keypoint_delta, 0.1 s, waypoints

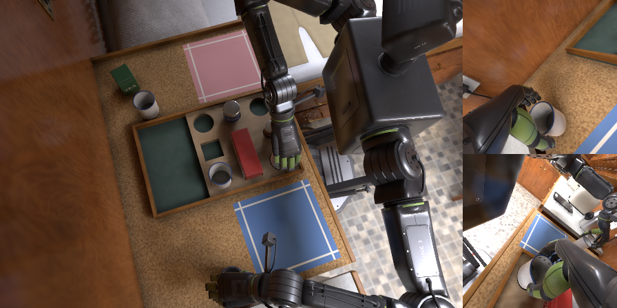R 163 877 300, 1 100 2, 26 2 -97, 58, tips 16 12 124, 21 84 125, 4 87 125, -13 82 121, -28 83 109. L 3 890 -51, -1 100 0, 100 1 7, 81, tips 15 1 125, 21 -94 125, 4 -95 125, -12 -95 122, -27 -93 108. Base. Camera 969, 0 95 32, 100 0 0

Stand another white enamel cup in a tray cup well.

R499509500504500488497499514t500519498i499489499m500495499r501498500 L500511500505500501496500498t500500500m500500500r500500500l499496498 B500500500
